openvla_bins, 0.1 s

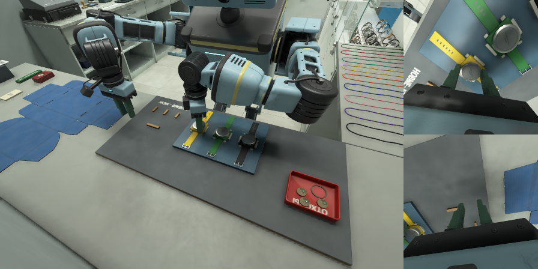R -264 -77 663, 6 70 71, -90 -28 35, 29. L -9 -39 664, 5 70 71, 8 71 -70, 46. Base. Camera 493, -5 -70 -71

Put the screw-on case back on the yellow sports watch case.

128 128 128 128 128 128 68 128 128 128 128 133 133 84 128 128 128
